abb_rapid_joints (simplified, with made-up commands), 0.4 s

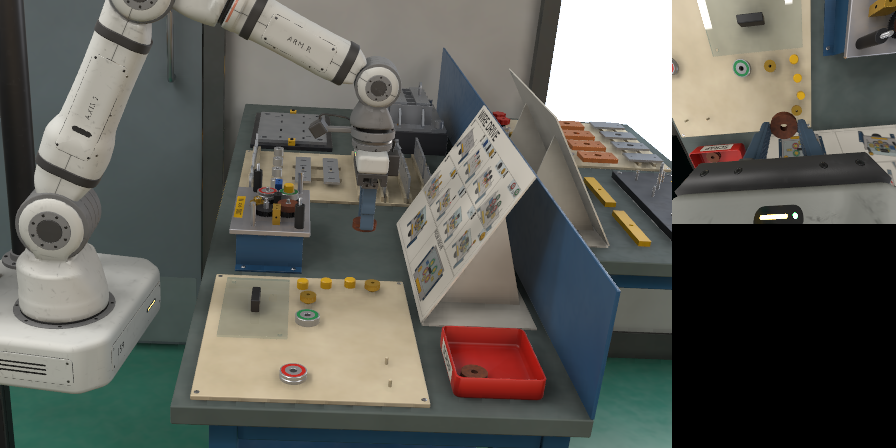R joints -9 16 99 0 65 -1, 551 75 149, 0 0 -100, -16 99 0, 38. Torso joints 411. Base. Camera 641 -1261 685, -10 92 -38, 99 13 6
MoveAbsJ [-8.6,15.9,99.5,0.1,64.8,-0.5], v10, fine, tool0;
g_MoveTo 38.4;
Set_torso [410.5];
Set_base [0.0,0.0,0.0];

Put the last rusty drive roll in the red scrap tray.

MoveAbsJ [-0.5,26.9,84.2,-0.2,68.7,-8.5], v300, fine, tool0;
g_MoveTo 0.2;
Set_base [0.2,0.0,0.0];
